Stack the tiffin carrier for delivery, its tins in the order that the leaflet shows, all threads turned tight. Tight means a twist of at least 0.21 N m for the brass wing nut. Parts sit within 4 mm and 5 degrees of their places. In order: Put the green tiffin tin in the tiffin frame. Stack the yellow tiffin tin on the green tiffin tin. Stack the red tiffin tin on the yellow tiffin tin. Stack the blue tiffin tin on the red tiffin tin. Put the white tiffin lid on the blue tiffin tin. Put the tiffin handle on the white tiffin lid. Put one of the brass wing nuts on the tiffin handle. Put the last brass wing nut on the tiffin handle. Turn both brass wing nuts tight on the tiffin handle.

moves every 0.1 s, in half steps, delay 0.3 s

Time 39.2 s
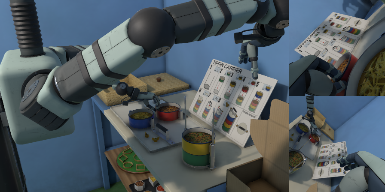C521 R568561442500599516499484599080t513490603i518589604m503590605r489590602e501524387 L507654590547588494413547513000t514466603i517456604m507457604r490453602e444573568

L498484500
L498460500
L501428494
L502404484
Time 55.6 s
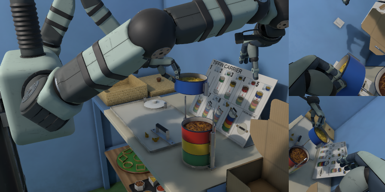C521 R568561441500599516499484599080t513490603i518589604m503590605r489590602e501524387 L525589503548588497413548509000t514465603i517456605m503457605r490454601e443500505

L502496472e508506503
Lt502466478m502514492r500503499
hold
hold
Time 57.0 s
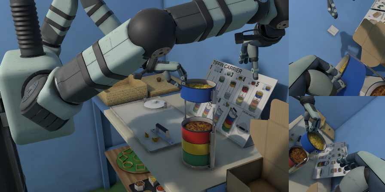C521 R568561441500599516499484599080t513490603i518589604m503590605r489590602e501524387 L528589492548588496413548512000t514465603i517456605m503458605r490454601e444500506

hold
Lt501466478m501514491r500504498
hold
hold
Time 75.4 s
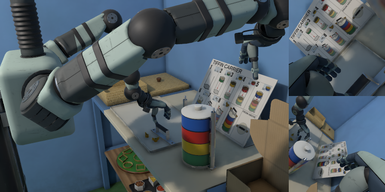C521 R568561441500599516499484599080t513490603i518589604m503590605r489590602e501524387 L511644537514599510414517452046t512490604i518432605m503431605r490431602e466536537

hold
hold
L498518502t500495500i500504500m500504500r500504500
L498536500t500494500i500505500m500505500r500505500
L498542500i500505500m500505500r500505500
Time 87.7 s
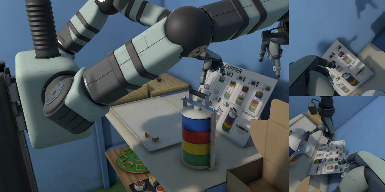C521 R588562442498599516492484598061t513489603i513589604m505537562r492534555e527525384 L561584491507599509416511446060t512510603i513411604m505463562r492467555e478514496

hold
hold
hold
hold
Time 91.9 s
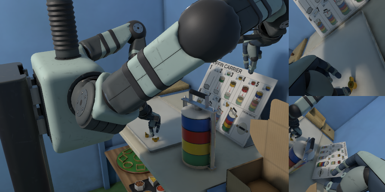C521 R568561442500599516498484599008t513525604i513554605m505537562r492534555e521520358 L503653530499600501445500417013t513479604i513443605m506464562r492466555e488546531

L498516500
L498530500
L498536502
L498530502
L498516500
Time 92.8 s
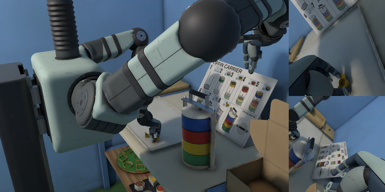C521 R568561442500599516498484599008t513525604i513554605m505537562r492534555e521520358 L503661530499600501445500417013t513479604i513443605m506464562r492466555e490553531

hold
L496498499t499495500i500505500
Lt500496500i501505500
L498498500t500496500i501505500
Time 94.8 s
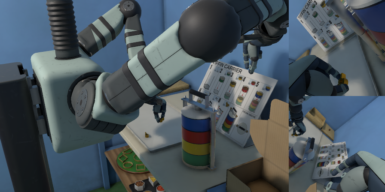C521 R568561441500599516498484599008t513525604i513554605m505537562r492534555e521520358 L510626514499600501437501422003t513472604i513449605m506463554r492465548e483522520

L540420435500512500500
R498498502500500500500 L548430432500512500500
R498500502 L555440429500512500500
L564450427500514500500
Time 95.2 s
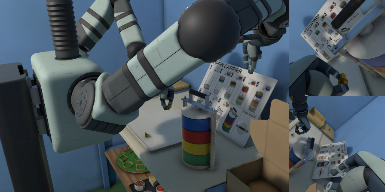C521 R568561442500599516499484599008t513525604i513554605m505537562r492534555e521520358 L518608501500600502431501428004t513472604i513449605m506462552r492465547e475510511

L570458425500514498500
L572464426500512498500
L573472430498512498500
L574492454498510498500
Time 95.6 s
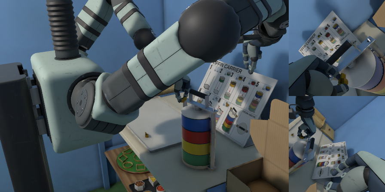C521 R568561442500599516498484599008t513525604i513554605m505537562r492534555e521520358 L531597485500600502425501434004t513472604i513449605m506462552r492465547e475507500

L569514484500508498500
L552524506
L530524515e528530502
L510514512
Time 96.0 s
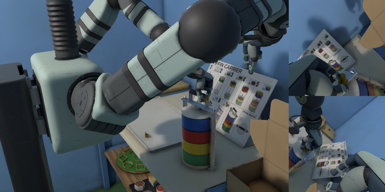C521 R568561441500599516498484599008t513525604i513554605m505537562r492534555e521520358 L547595474500600502420501440004t513472604i513449605m506462552r492465547e481512491

L501504504
hold
hold
hold
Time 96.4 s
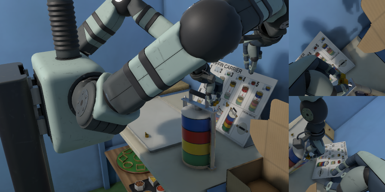C521 R568561442500599516498484599008t513525604i513554605m505537562r492534555e521520358 L552599476500600502420502440004t513472604i513449605m506462552r492465547e485515491

R498498502
L495498503
hold
L496498501
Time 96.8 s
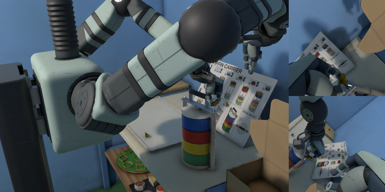C521 R568561442500599516498484599008t513525604i513554605m505537562r492534555e521520358 L552599476501600502420502440004t513472604i513449605m506462552r492465547e485515491

hold
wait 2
L496502501
L496506501503500496500
L496508501503500494500
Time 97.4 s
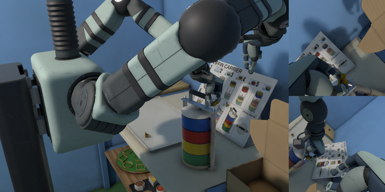C521 R568561442500599516498484599008t513525604i513554605m505537562r492534555e521520358 L552599476501600502420502440004t513472604i513449605m506462552r492465547e485515492

L496508501
L496510501
L496510501
L496510501
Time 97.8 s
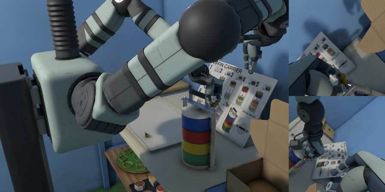C521 R568561442500599516498484599008t513525604i513554605m505537562r492534555e521520358 L552600476503600504420504440004t513472604i513449605m506462552r492465547e485516491

L498510502
L496508501t503490497i501509497r500499500
Lt503493498i501507498
L498498502t503491497i501509497
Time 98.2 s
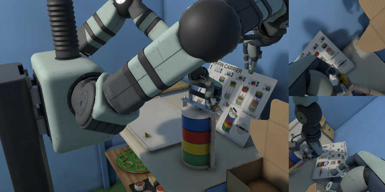C521 R568561442500599516498484599008t513525604i513554605m505537562r492534555e521520358 L552603476503600504420505440003t513472604i513449605m506462552r492465547e486517491

hold
Lt502491497
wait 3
L496500499t501493498i501506498
Lt500498500i500502500
Lt500501500i500499500
L496496501
L495474505t501501500i500499500
L490450515500502500500t501501500
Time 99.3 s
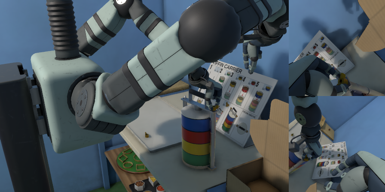C521 R568561442500599516498484599008t513525604i513554605m505537562r492534555e521520358 L552603476503600504420505440005t513473604i513448605m506462552r492464547e486517491

L476440541500506500500t500504500i500497500
L462444567500512500500t500505500i500496500m500501504r500501504
L453454584498516502500r500502505
L446468589498516502500t500503500m500500505r500502506
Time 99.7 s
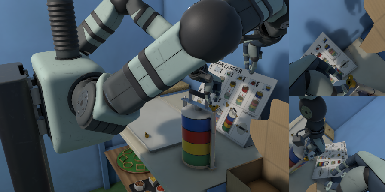C521 R568561441500599516498484599008t513525604i513554605m505537562r492534555e521520358 L550595480503600504419504442007t513474604i513446605m506462552r492464547e481512495

L441492586500516502500m499500505r500501504
L437514582500516502500m499500505r500500503e445504595
L434534577500514502500m500500502r500500502
L434546573500514502500m500500502
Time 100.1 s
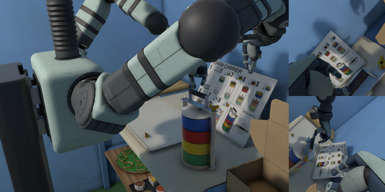C521 R568561442500599516498484599008t513525604i513554605m505537562r492534555e521520358 L539589498502600502412503452013t513479604i513443605m506463558r492466553e467505515

L435554569498514502500m500500502
L435556567498512500500
L436562561500512500500
L439570556500510502500e452564578
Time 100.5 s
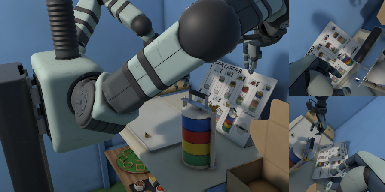C521 R568561442500599516498484599008t513525604i513554605m505537562r492534555e521520358 L526598514501600501407501462013t513479604i513443605m505463561r492466555e456510534

L444578550500508502500
L447582545500508500500
L450588537500508500500
L453590531500506500500
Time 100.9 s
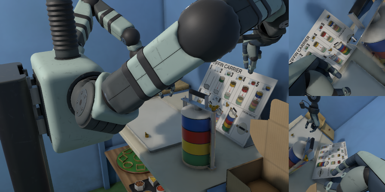C521 R568561442500599516498484599008t513525604i513554605m505537562r492534555e521520358 L513613526500600501405500470013t513479604i513443605m505463562r492466555e445523551

L453592529502506500500
L455592530502506500500
L455590528500506500500
L458584526500506500500e454574513
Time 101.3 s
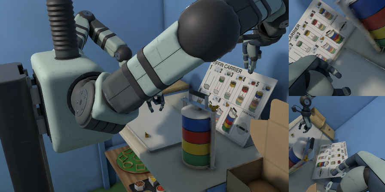C521 R568561442500599516498484599008t513525604i513554605m505537562r492534555e521520358 L503633533500600500403500475013t513479604i513443605m505463562r492466555e435541561

L464568523502506500500e465556507
L473550516
L487526506500502500500
hold
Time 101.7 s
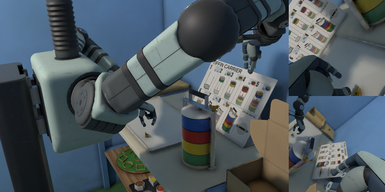C521 R568561442500599516498484599008t513525604i513554605m505537562r492534555e521520358 L495651539499600500402499479013t513479604i513443605m505463562r492466555e425556565

hold
hold
L498498500
hold
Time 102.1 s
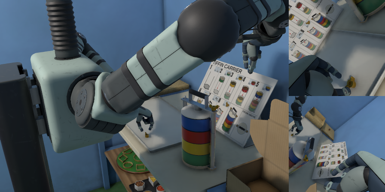C521 R568561442500599516498484599008t513525604i513554605m505537562r492534555e521520358 L494654540499600500402499480013t513479604i513443605m505463562r492466555e424558565

hold
R499498496
hold
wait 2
L500514498
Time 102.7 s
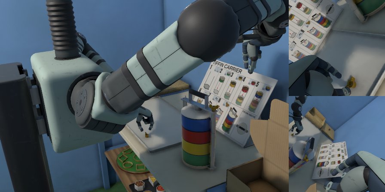C521 R568561442500599516498484599008t513525604i513554605m505537562r492534555e521520358 L493654540499600500402499480013t513479604i513443605m505463562r492466555e424558565

L500530498
L500534500500502500500
L500528500
L498516500
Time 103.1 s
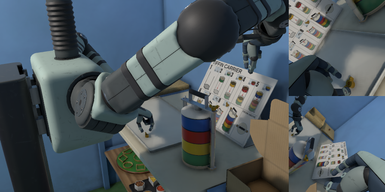C521 R568561442500599516498484599008t513525604i513554605m505537562r492534555e521520358 L494657540499600500402499480013t513479604i513443605m505463562r492466555e427559565

hold
hold
hold
hold
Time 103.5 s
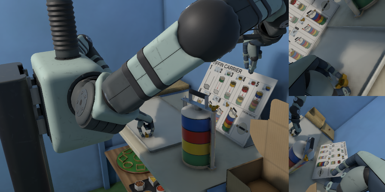C521 R568561442500599516498484599008t513525604i513554605m505537562r492534555e521520358 L494661540499600500402499481013t513479604i513443605m505463562r492466555e430561565

hold
L500498498
L501498496
hold
hold
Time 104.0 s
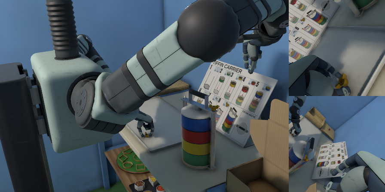C521 R568561442500599516498484599008t513525604i513554605m505537562r492534555e521520358 L494661540499600500402499481013t513479604i513443605m505463562r492466555e430561565

hold
L498500500t500498500i500503500
Lt500496500i500505500
hold
Lt499496500i500505500
Lt499497500i500505500
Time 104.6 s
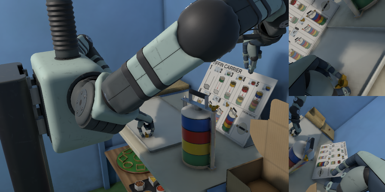C521 R568561442500599516498484599008t513525604i513554605m505537562r492534555e521520358 L494661540499600500402499481011t513477604i513445605m505463562r492466555e430561565

Lt500497500i501505500
Lt500501500i500502499
Lt501496499i501506498m500500499
Lt501490497i501510496m500500497r500500498
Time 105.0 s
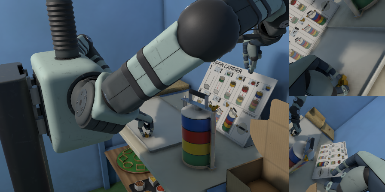C521 R568561442500599516498484599008t513525604i513554605m505537562r492534555e521520358 L494661540499600500402499481006t512474604i513449606m505463562r492466555e430561565

Lt501486496i502512496
L498494500t501487496i502511496m500500497r500500497
L500474498m500500497
L505452497500498500500r500500498
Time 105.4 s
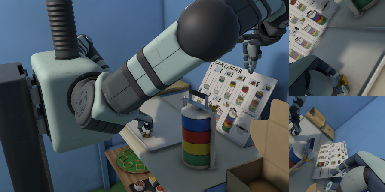C521 R568561442500599516498484599008t513525604i513554605m505537562r492534555e521520358 L494661540499600500402499481004t513474604i513451605m505463560r492466554e430561565

L520434491500494500500m500500497r500500498
L537424485500490500500r500500498
R498500498 L552416479500486500500
L560414479500484500500m500500498r500500498e578424477
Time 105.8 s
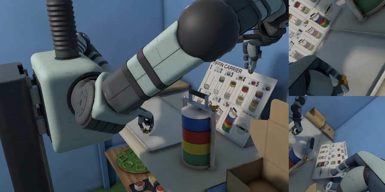C521 R568561442500599516498484599008t513525604i513554605m505537562r492534555e521520358 L496653539499600500402499479004t513473604i513451605m505463557r492466551e428556565

L562414477500484500500e580420467
L560414475500482500500e581420456
L559416470500480500500m500499498r500499498
L558416466500480500500
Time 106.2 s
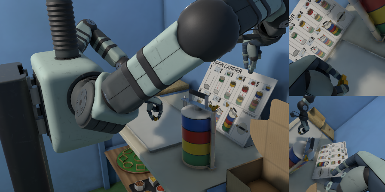C521 R568561442500599516498484599008t513525604i513554605m505537562r492534555e521520358 L508635535500600500405500469004t513473604i513451605m505463555r492466549e442541560

L557418458500476500500
L552422449500474500500
L548428438500470500500r500499499
L542434434500468500500
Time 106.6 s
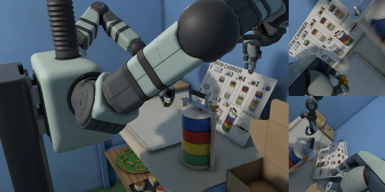C521 R568561442500599516498484599008t513525604i513554605m505537562r492534555e521520358 L521617528500600501411500454004t513473604i513451605m505462553r492465547e457524547

L532446434500470500500
L523458441500474500500
L515470456500480500500
L507480469500486500500
